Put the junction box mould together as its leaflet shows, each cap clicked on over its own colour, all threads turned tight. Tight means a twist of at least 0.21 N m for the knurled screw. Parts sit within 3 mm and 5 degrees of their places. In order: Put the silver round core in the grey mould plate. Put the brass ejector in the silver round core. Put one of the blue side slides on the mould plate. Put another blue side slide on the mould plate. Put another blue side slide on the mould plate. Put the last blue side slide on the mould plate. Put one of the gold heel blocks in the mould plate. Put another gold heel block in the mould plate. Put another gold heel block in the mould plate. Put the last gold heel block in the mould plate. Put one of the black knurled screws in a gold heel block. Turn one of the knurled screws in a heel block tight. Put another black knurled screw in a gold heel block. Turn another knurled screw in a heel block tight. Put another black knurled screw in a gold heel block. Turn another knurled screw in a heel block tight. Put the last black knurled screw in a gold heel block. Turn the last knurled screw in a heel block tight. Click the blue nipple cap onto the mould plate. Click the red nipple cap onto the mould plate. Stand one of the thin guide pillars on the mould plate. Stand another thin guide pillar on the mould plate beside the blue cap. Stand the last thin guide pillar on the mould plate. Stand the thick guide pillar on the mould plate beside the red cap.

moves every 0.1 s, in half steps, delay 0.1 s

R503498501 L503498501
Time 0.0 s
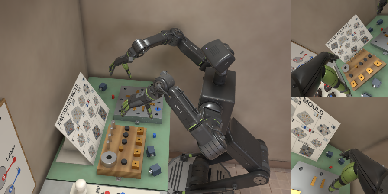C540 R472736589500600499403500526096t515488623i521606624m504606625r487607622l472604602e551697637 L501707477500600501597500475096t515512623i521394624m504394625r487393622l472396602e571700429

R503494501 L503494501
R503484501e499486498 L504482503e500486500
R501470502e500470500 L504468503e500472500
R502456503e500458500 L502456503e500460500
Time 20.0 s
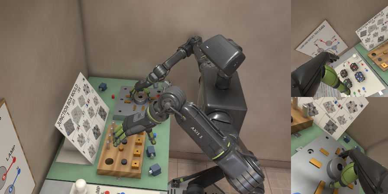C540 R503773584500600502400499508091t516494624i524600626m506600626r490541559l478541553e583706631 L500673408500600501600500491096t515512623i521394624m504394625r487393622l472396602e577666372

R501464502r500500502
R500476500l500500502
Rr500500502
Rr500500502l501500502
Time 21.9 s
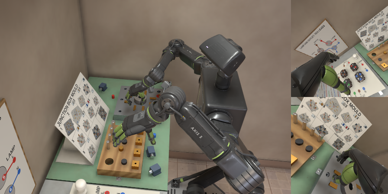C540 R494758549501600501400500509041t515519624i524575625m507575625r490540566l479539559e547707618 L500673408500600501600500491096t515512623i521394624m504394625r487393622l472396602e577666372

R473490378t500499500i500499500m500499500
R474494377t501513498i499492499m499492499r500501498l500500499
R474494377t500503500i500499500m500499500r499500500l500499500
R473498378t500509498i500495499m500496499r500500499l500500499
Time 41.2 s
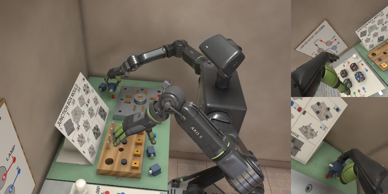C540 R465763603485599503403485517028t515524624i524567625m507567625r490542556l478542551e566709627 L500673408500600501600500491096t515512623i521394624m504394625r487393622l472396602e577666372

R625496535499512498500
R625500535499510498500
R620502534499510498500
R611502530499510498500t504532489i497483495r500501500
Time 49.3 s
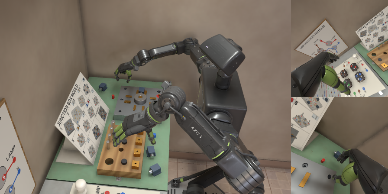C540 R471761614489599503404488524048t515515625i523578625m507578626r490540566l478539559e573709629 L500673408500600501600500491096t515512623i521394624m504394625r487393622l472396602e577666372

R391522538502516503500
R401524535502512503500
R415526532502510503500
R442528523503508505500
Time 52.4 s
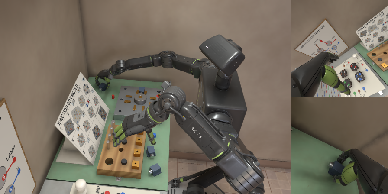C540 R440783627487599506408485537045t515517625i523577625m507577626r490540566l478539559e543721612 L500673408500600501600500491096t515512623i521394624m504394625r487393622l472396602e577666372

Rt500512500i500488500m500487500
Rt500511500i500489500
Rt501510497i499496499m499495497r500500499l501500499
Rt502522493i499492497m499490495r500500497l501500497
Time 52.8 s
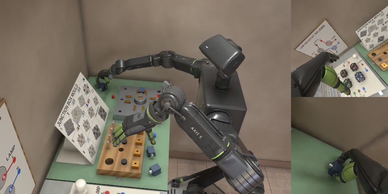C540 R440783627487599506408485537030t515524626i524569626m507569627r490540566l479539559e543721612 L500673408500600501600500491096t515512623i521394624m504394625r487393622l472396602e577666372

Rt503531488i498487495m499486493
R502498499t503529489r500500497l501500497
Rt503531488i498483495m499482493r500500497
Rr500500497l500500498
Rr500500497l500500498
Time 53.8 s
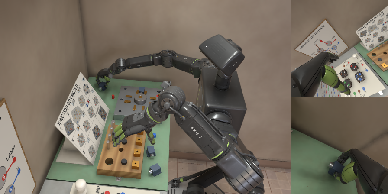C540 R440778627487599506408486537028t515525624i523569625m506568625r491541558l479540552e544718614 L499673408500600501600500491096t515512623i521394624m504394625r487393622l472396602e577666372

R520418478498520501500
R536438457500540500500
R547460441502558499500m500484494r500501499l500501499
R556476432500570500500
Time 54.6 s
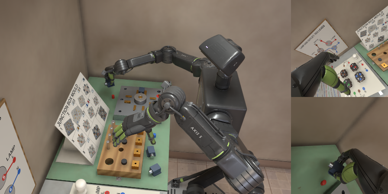C540 R457761606493599513458485590028t515525624i524569625m506568626r490542556l478542551e538714610 L500673408500600501600500491096t515512623i521394624m504394625r487393622l472396602e577666372

R558488431501570497500e445464451
R553488438501566497500e449454451
R553490436499568498500e449428446
R557492434499572498500e450412436 Le500500500
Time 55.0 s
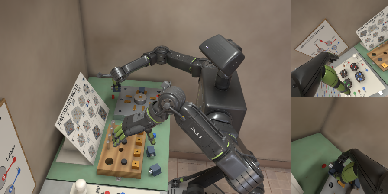C540 R469759592500599514508486599028t515525624i524569625m506568626r490542556l478542551e528703600 L500673408500600501600500491096t515512623i521394624m504394625r487393622l472396602e577666372

R561492433502576499500e458422434
R561494433502578499500e468444440
R560496432499578498500e474460446
R560498432497576499500e483464457
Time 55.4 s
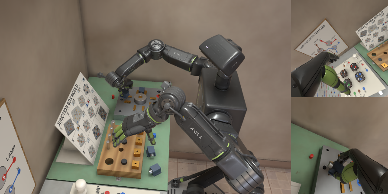C540 R480759578506599513552486584028t515525624i524569625m506568626r490542556l478542551e522692591 L500673408500600501600500491096t515512623i521394624m504394625r487393622l472396602e577666372

R562498431499576498500e492476473
R562498431499578498500e499494494
R556502436497570499500e503506510
R549508448497560499500e504512516
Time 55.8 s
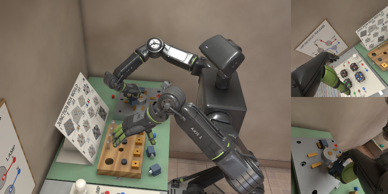C540 R494760561512599506592486537028t515525624i524569625m506568626r490542556l478542551e520688586 L500673408500600501600500491096t515512623i521394624m504394625r487393622l472396602e577666372

R535518464499544498500e501516511
R521530481499524498500
R509532492498510501500
R503524498498504501500
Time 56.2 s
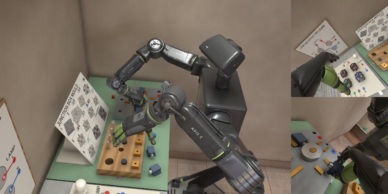C540 R500764555514599503598486513028t515525624i524569625m506568626r490542556l478542551e521690588 L500673408500600501600500491096t515512623i521394624m504394625r487393622l472396602e577666372

R503514501
R503508501
R503502501
R501498502
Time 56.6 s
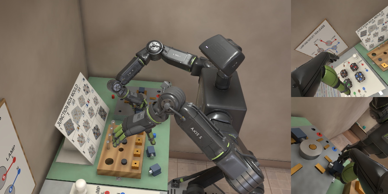C540 R500769554514599502598486511028t515525624i524569625m506568626r490542556l478542551e520693588 L500673408500600501600500491096t515512623i521394624m504394625r487393622l472396602e577666372

hold
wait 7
R504496503
hold
hold
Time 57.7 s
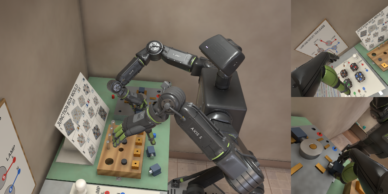C540 R500769554514599502598486512028t515525624i524569625m506568626r490542556l478542551e520693588 L500673408500600501600500491096t515512623i521394624m504394625r487393622l472396602e577666372

R501496502
R501500502
R501506502
R501508502499500498500
R500508500
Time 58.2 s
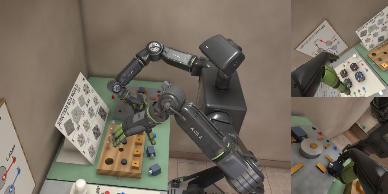C540 R500771554514599502598486512028t515525624i524569625m506568626r490542556l478542551e520694588 L500673408500600501600500491096t515512623i521394624m504394625r487393622l472396602e577666372

R500508500
R501506502
R503502505
R503500510
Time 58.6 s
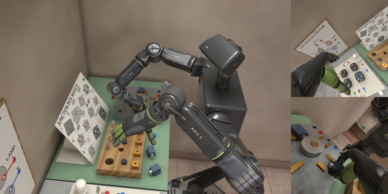C540 R500772554514599502598486512028t515525624i524569625m506569626r490542556l478542551e520695587 L500673408500600501600500491096t515512623i521394624m504394625r487393622l472396602e577666372

R504500511
R506500510
R509500509
R510500506
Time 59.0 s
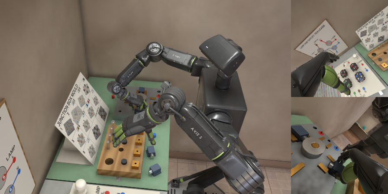C540 R500772556514599502598486512028t514525624i524568625m506569626r490542556l478542551e520695588 L500673408500600501600500491096t515512623i521394624m504394625r487393622l472396602e577666372

R507500505500504500500
R506500506500510500500
R502500508500516500500
R500500512499518498500
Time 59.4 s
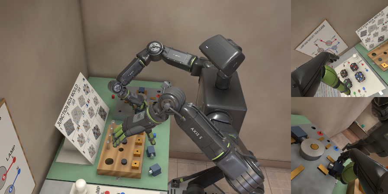C540 R501772557514599501599486505028t513525624i523568625m506568626r490542556l478542551e522695591 L500673408500600501600500491096t515512623i521394624m504394625r487393622l472396602e577666372

R498500513499516498500
R498500513500516500500
R500500512500514500500
R500500512500510500500
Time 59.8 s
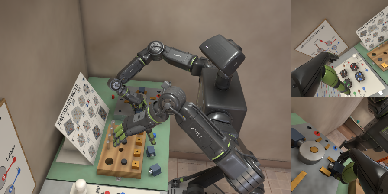C540 R500772559514599499599486494028t513525624i523568625m506568626r490542556l478542551e523696593 L500673408500600501600500491096t515512623i521394624m504394625r487393622l472396602e577666372

R500500509500506500500t507532489r500501500
hold
hold
hold
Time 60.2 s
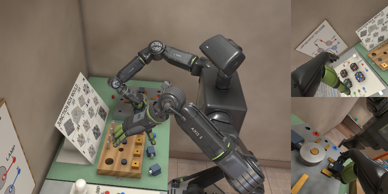C540 R500772559514599499599486491028t514525624i524568625m506568626r490543556l478542551e523696594 L500673408500600501600500491096t515512623i521394624m504394625r487393622l472396602e577666372

R503500514
R503498526
R503498530
R504496528
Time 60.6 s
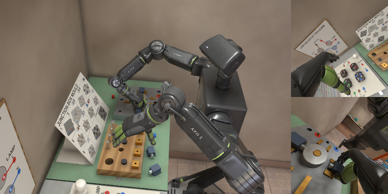C540 R500772563514599498599486491028t514525624i524568625m506568626r490543556l478542551e524696595 L500673408500600501600500491096t515512623i521394624m504394625r487393622l472396602e577666372

R504496523
R503498514
R502496508
R502496503
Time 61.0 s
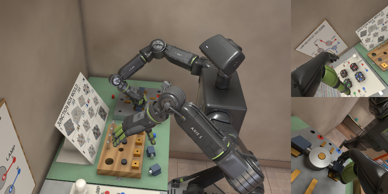C540 R500772566514599498599486491028t515525624i523568625m506568626r490543556l478542551e526696597 L500673408500600501600500491096t515512623i521394624m504394625r487393622l472396602e577666372

hold
hold
R503500501t504525492i498488497m500488496
R503498501t501509498i499496499m500496499
Rt500499500i500501500m500501500
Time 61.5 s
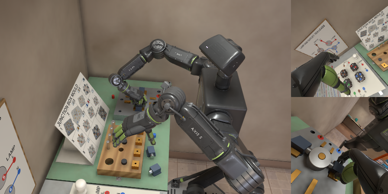C540 R500772566514599499599486491029t515525624i523568625m507568626r490543556l478542551e526696597 L500673408500600501600500491096t515512623i521394624m504394625r487393622l472396602e577666372

Rt500497500i500503500m500503500
Rt500496500i500505500m500505500
R501496502t500491500i500510500m500509500r500499502l501498502
R501486502t500493500i500506500m500506499r500498506l501497504
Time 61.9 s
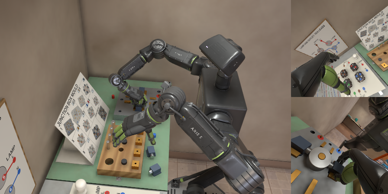C540 R501772566514599499599486491037t515520624i523573625m506573626r490543556l478542551e526696597 L500673408500600501600500491096t515512623i521394624m504394625r487393622l472396602e577666372

R503474501t500497500r500499504l500499504
R503468501r500499503l500499503
R504470503r500500502e503480501
R502482503t500501500l500500502
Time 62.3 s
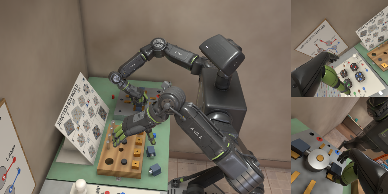C540 R500767566514599498599486491047t515516624i523578625m506577625r490541561l478540556e527692598 L500673408500600501600500491096t515512623i521394624m504394625r487393622l472396602e577666372

Rr500500502l500500502
Rr500500502
Rr500500502l501500502
R503496498t500499500m500501500r500500502
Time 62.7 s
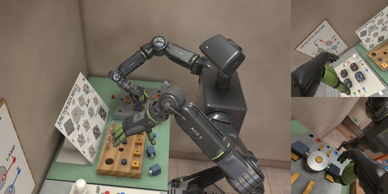C540 R500766567514599499599486491046t515516624i523578625m506577625r490541564l478539558e527692598 L500673408500600501600500491096t515512623i521394624m504394625r487393622l472396602e577666372

R507484484500504500500
R512472464499510503500r500499501l500500501
R518476430500518504500
R525488401500526504500
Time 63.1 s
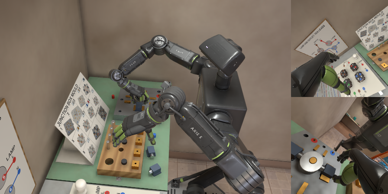C540 R502762558512599498598487484048t515515624i523578625m506578625r490540566l479539559e527689598 L500673408500600501600500491096t515512623i521394624m504394625r487393622l472396602e577666372

R528496386500530504500
R528496383500532504500e484488472
R530496382500532504500
R529496380500532504500
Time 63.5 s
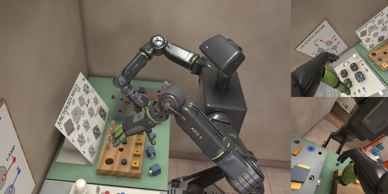C540 R508761533508600497592491462048t515515624i523578625m506578625r490540566l479539560e523687592 L500673408500600501600500491096t515512623i521394624m504394625r487393622l472396602e577666372

R529500380500532504500
R529502380500532504500
R529502380502532503500
R529504380502532503500
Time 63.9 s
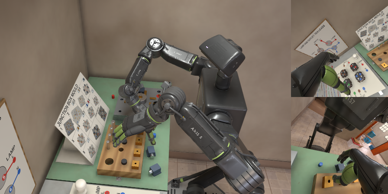C540 R513761507505600498581494442048t515515624i523578625m506578625r490540566l479539560e518686581 L500673408500600501600500491096t515512623i521394624m504394625r487393622l472396602e577666372

R528506379501532506500
R529506380501532506500
R529506380501532506500
R528510383500532504500
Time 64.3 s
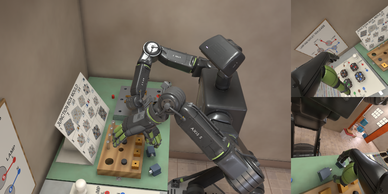C540 R519763481502600499565498424048t515515624i523578625m506578625r490540566l479539560e514682563 L500673408500600501600500491096t515512623i521394624m504394625r487393622l472396602e577666372

R522524400502526503500e493504414
R517540424502520503500e491534431
R510546457499512503500e490550466
R506544485e492552493
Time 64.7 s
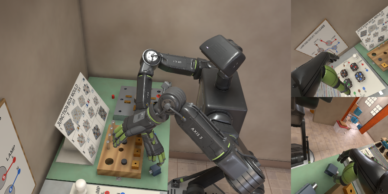C540 R523770464500600501553501415048t515515624i523578625m506578625r490540566l479539560e513687548 L500673407500600501600500491096t515512623i521394624m504394625r487393622l472396602e577665372

R500534500e494544501
R502524503e497530502
R503514501e498520501
R503508501e498520501
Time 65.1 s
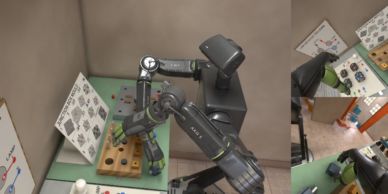C540 R523776464500600500553500415048t515515624i523578625m506578625r490540566l479539560e512694549 L500673408500600501600500491096t515512623i521394624m504394625r487393622l472396602e577666372

R501502502e499512498
R501500502e500502500
Re501498497
hold
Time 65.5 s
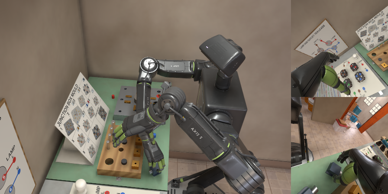C540 R522777463500600500553500415048t515515624i523578625m506578625r490540566l479539560e512696549 L500673408500600501600500491096t515512623i521394624m504394625r487393622l472396602e577666372

hold
hold
hold
R500510500499500498500
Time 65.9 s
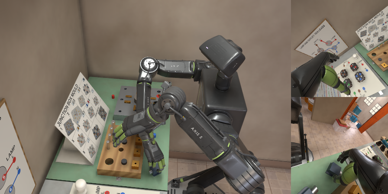C540 R522777463500600500553500415048t515515624i523578625m506578625r490540566l479539560e512695549 L500673408500600501600500491096t515512623i521394624m504394625r487393622l472396602e577666372

R499520498498500497500e497538504
R499526498e499546507
R498526501e501542506
R501516502
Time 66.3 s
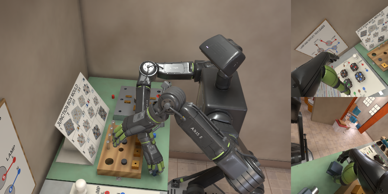C540 R522783463501600500553499415048t515515624i523578625m506578625r490540566l479539560e511704550 L500673408500600501600500491096t515512623i521394624m504394625r487393622l472396602e577666372

hold
hold
hold
Rt500506500i501494500m500494500
Rt500512500i501488500m500488500
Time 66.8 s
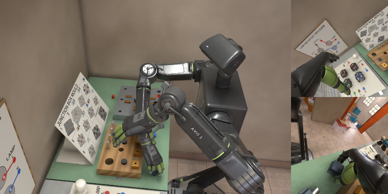C540 R522783463501600500553499415047t515516624i523578625m506578625r490540566l479539560e512705550 L500673408500600501600500491096t515512623i521394624m504394625r487393622l472396602e577665371

Rt500512500i500488500m500488500
Rt500511500i500489500m500488500
Rt501505499i499497499m500498499
Rt502517495i498492497m499494497r500501498l500500498
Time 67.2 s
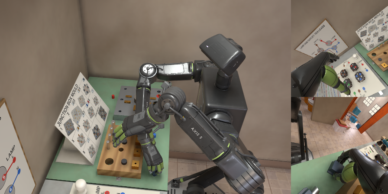C540 R522783463501600500553499415030t515523625i524568626m507568626r490540566l479539560e512705550 L500673408500600501600500491096t515512623i521394624m504394625r487393622l472396602e577665371

Rt503529489i498487495m499489494r500500497
Rt503530489i498485495m499487494r500500497l501500497
R503498501498500501500t503531489i498482495m499484494r500500497
Rr500500497l501501498
